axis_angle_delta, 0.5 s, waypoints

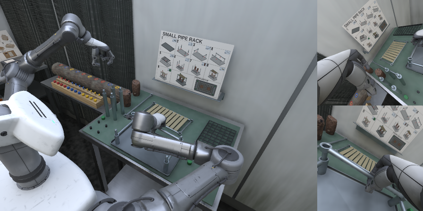R 582 -23 83, 20 6 -98, 98 -8 20, 0, tips 19 43 121, 20 54 123, 7 47 73, -11 44 65. L 608 333 336, 0 0 -100, -88 48 0, 21, tips 16 -25 122, 17 -77 124, 6 -47 80, -11 -44 72. Base. Camera -2 -364 745, 69 40 -60, 52 -85 4

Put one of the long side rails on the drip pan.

right position: 0.0 0.0 0.0; gripper: 1.0; thumb: -0.2 -1.2 0.1; index: -0.2 1.6 0.1; middle: 0.0 0.0 0.3; ring: 0.0 0.0 0.6
left position: 0.0 0.0 0.0; rotation: 0.99 -0.15 0.06 0.1; gripper: 2.0; thumb: 0.0 0.0 0.1; index: 0.0 0.0 0.0; middle: 0.0 0.1 0.0; ring: 0.0 0.0 0.0
base: 0.0 0.0 0.0
